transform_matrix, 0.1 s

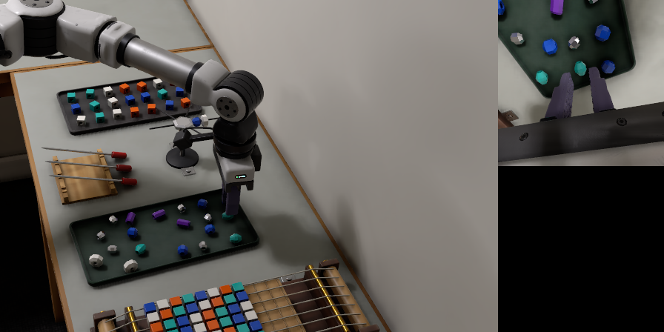R 796 -144 44, 0 0 -100, 30 96 0, 22. Base. Camera 279 -969 930, 43 64 -64, 86 -50 7
matrix: -0.955 0.296 0.004 0.796 0.296 0.955 0.002 -0.144 -0.003 0.003 -1.000 0.044; gripper: 0.022
base: 0.000 0.000 0.000

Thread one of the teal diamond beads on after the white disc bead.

stay
